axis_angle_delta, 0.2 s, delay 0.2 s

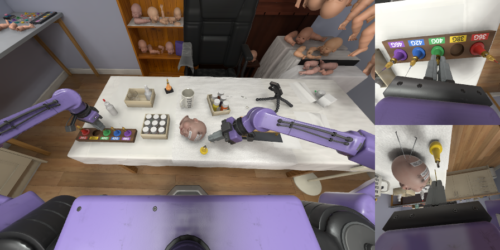R 364 -110 145, -1 69 -72, -100 -1 1, 0. L 457 456 90, 0 0 -100, 30 96 0, 10. Base. Head 0 58. Camera 117 -1 652, 53 0 -85, 0 -100 0

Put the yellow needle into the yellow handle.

right position: -0.9 1.3 -1.4; rotation: 1.00 -0.02 -0.06 15.9; gripper: 0.0
left position: 0.0 0.1 -0.5; rotation: 0.00 0.00 -1.00 58.7; gripper: 0.0
base: 0.0 0.0 0.0
head: -0.1 -0.1
